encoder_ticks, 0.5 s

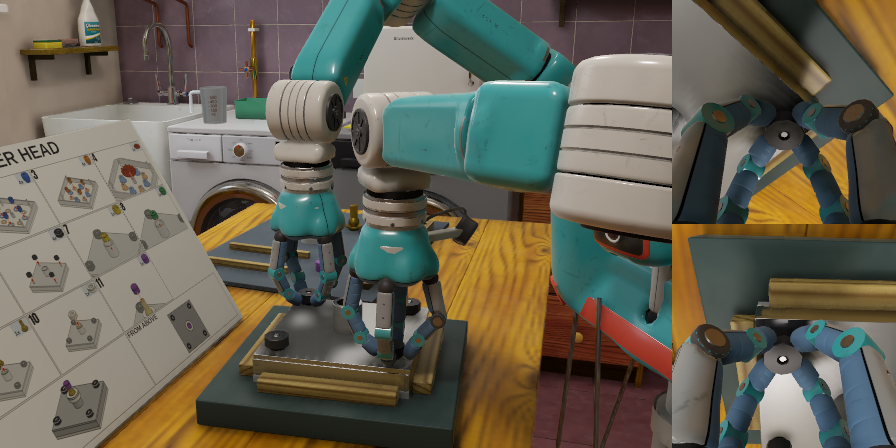R joints 130 38 -125 95 -46 55 123, 474 -115 76, 0 0 -100, -36 93 0, 19, tips 0 -16 122, 15 0 122, 0 16 122, -17 0 122. L joints 102 37 -80 101 -79 84 -123, 420 46 76, 1 0 -100, -89 45 -1, 20, tips 0 17 122, 17 0 123, 0 -16 122, -16 0 122. Torso joints 332. Base. Camera 606 666 383, -20 -94 -27, -98 21 -1
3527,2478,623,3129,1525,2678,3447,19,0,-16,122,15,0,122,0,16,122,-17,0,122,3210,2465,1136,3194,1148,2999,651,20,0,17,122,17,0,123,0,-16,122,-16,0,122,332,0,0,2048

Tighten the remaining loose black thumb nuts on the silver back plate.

3525,2478,629,3129,1524,2684,3455,28,0,-22,122,22,0,123,0,22,123,-22,0,123,3213,2465,1134,3194,1152,3000,640,29,0,23,122,23,0,123,0,-22,122,-23,0,122,331,0,0,2048
